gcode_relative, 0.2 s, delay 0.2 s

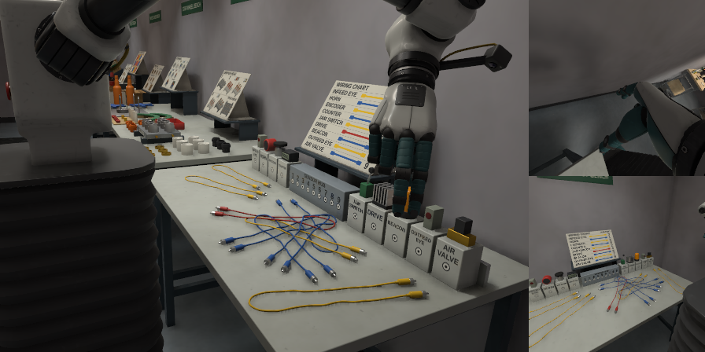R 369 -595 355, 0 0 -100, -73 -68 0, 96, tips 15 -12 123, 23 106 124, 6 106 125, -10 40 66, -22 39 60. Base. Camera -27 -954 522, 44 85 -29, 89 -45 3

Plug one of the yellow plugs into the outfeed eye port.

G91 G1 X-0.3 Y-0.6 Z-0.2
M100 (base) 5.2 -4.3 6.8
